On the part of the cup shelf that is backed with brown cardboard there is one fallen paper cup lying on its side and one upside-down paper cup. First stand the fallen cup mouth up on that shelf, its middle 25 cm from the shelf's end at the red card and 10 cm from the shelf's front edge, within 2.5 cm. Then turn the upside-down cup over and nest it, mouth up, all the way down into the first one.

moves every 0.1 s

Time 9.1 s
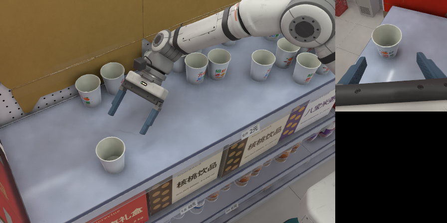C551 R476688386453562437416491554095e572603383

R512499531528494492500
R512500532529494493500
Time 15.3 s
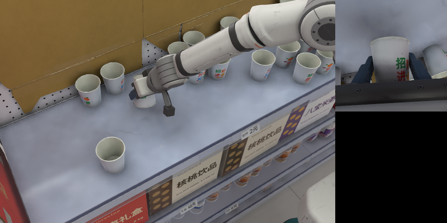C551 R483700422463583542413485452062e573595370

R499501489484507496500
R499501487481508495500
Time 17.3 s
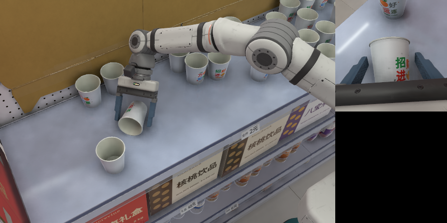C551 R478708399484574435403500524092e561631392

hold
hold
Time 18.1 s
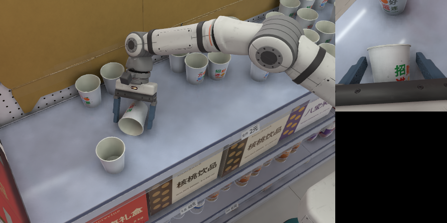C551 R477708398488585450403500524092e560624386

R499501498527500494500
R500500498528500494500
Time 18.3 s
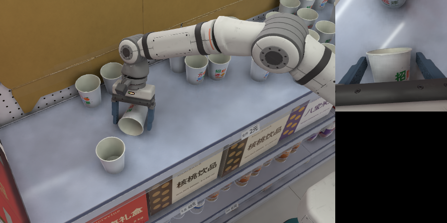C551 R477709398492594467403500524092e560619380

R501499498528500493500
R501499498528500493500
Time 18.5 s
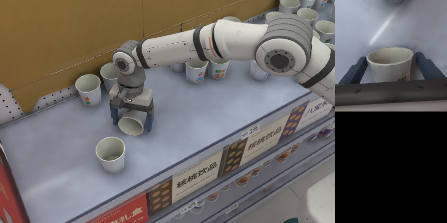C551 R477709397497599488403500524092e559615374

R500500498527500494500
R499498498526500494500
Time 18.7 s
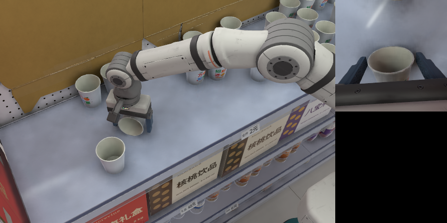C551 R477709397502600508403500524092e558614368

R499497497521500495500
R499498496514500497471
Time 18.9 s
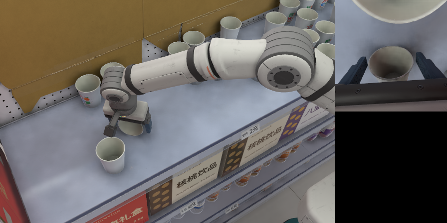C551 R477708396506597524403500524092e556614363

R500499497507500499500
hold
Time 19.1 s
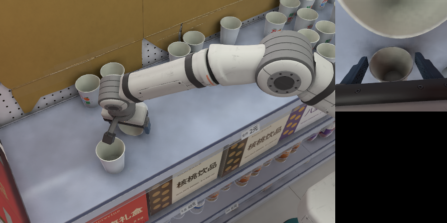C551 R477708396507595530403500524084e556614360

hold
hold
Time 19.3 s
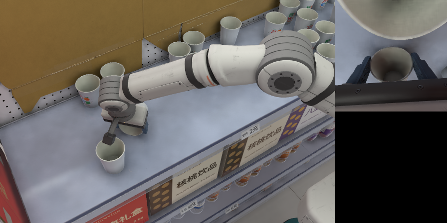C551 R477708396507595530403499524073e556614360

hold
hold
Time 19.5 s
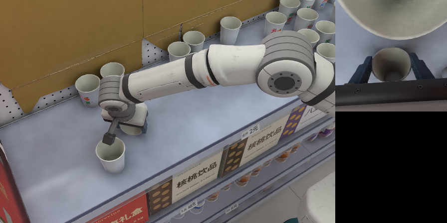C551 R477708396507595530403499524068e556614360

hold
hold
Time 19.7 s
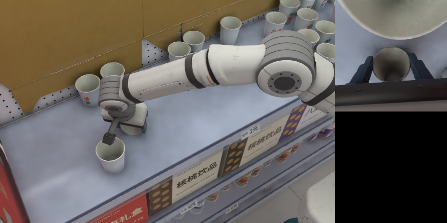C551 R477708396507595530403499524066e556614360

R500490500
R500478500499500500500
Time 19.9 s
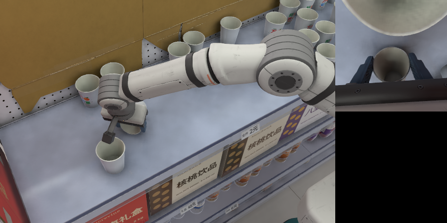C551 R477705396507595530403499524065e556614360

R500463498495500501496
R499455496489500502509
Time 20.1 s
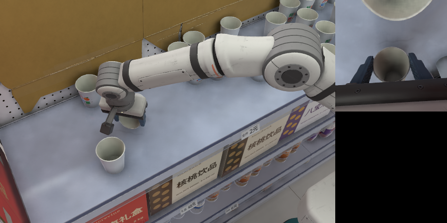C551 R477696395506597525403500524064e558610361

R498454492482500504500
R496458488476500505500
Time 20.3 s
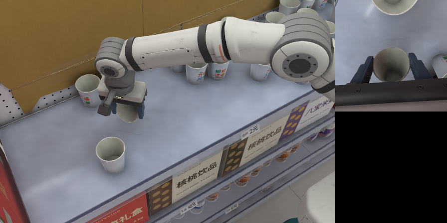C551 R476686393502599510403500524065e561606363

R495464485472500506500
R493468483471500506500
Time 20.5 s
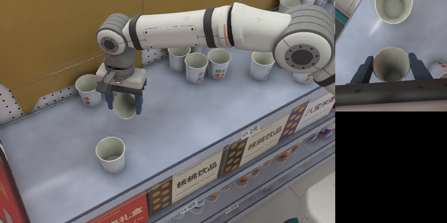C551 R475679389497599489403500524065e563605366

R493473481471500507500
R492478479471500507500
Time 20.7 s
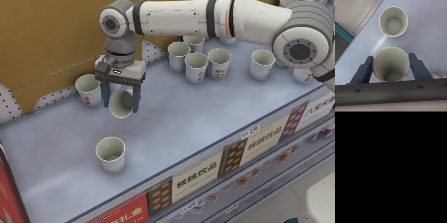C551 R473673385492595469403500524065e564606370

R492482478471500507500
R492485478470500506500
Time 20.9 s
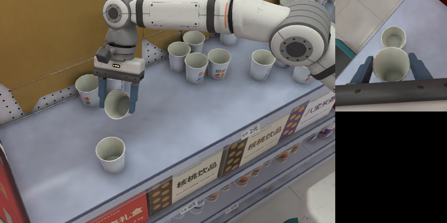C551 R472669380487586450403500524065e564607374

R492489477470500506500
R491493477470501507500
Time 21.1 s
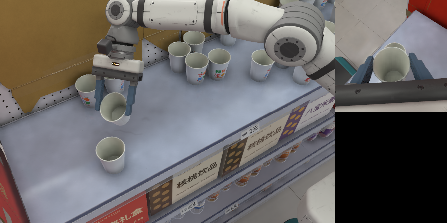C551 R470667376484572432403500523065e563610377

R491497477471501507500
R491499478472500506500
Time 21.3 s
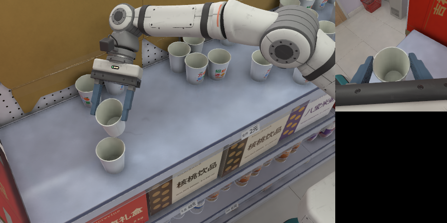C551 R468666371480555419403500524065e562614379

R492505479480500504500
R493509482490500502500
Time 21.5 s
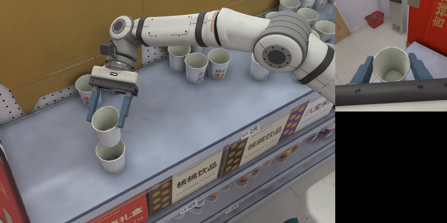C551 R466667367479544413403500524065e560618380

R497506488496500501500
hold
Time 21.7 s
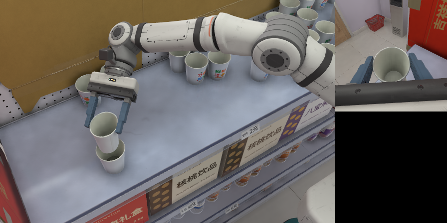C551 R465669364479542412403500523065e559619379

hold
R500500500
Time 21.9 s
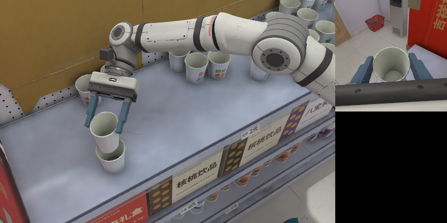C551 R465669365479542412403500524065e559619379

hold
hold
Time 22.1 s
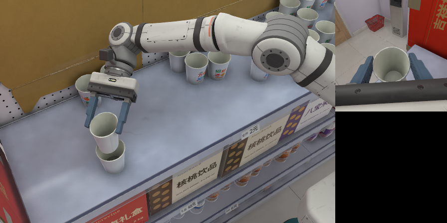C551 R465669364479542412403500524065e559619379

R500510500
R500521500
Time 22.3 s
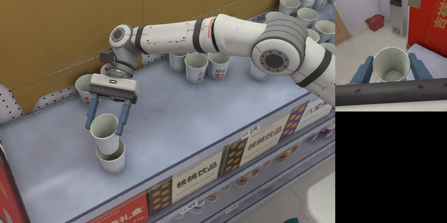C551 R465672364479542412403500524065e559620379

R500531500
R500535500
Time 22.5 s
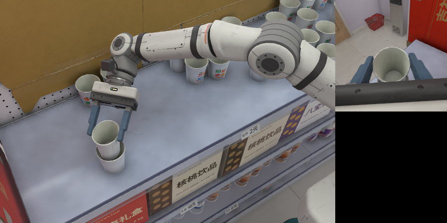C551 R465679364479542412403500523065e558622380

R501533500
R501527500
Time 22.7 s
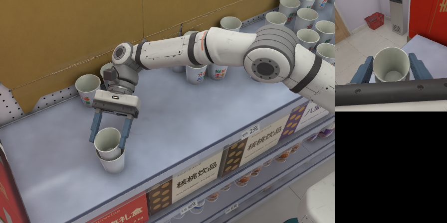C551 R465686364479542412403500523065e557626381

R500518500
R500511500
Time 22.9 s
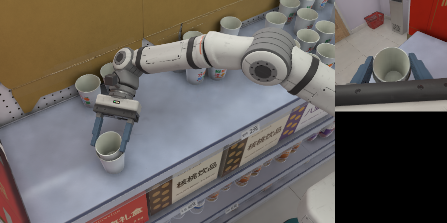C551 R465689365479542412403500524065e556628381

R500505500
hold
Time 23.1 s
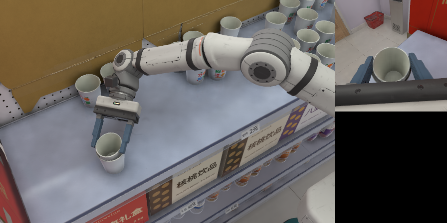C551 R465690365479542412403500524065e556629381

hold
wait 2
R501499500500500500527
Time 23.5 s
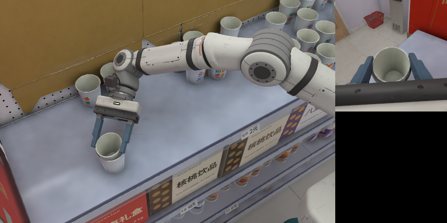C551 R465690365479542412403500524065e556629381

hold
R500500500
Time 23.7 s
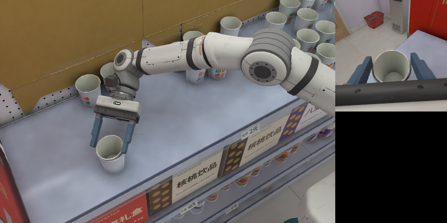C551 R465690365479542412403500524076e556629381

hold
hold
